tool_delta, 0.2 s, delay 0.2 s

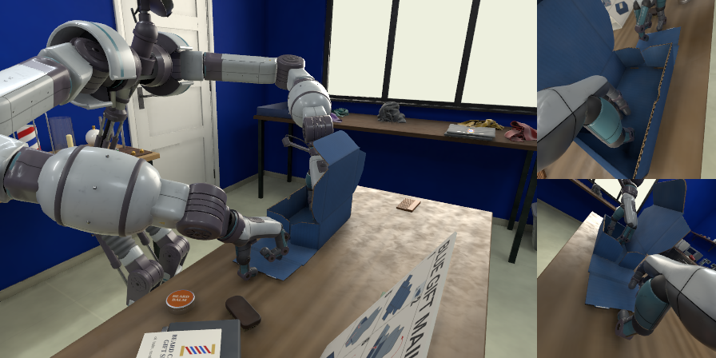R 0 448 679, 19 97 14, 78 -23 59, 33, tips 24 21 138, 23 96 140, 8 54 93. L 147 434 955, -4 99 14, -22 -15 96, 30, tips 22 -33 153, 30 -83 155, 5 -83 155. Base. Camera 461, 0 33 94, 100 -1 0

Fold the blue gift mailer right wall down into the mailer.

R504512503500500500501t499499501i500501500m500500500 L500499511498499500508t500500500i500483502m501499501 B500500500
